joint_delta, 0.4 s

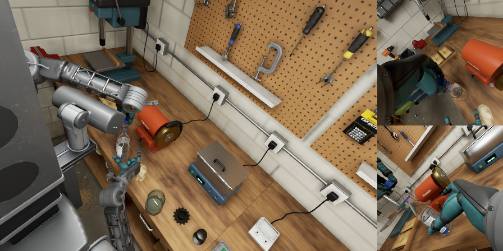R joints 7 13 -53 138 -30 -64 117, 416 73 141, 49 84 -22, 86 -50 0, 67, tips 15 -9 124, 15 102 125, 6 44 74, -10 40 66. L joints 140 26 -115 103 107 -104 129, 473 141 285, -1 -6 -100, -40 -92 5, 23, tips 15 -27 124, 23 -65 125, 6 -65 125, -10 -42 56. Torso joints 628. Base. Camera -29 -335 1002, 67 26 -70, 56 -79 24

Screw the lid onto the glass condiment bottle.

R491496487494480506507500t500501500i500500500m500500500r500500500 L521485469507505501496485t502471489i498517494m500515494r500499500
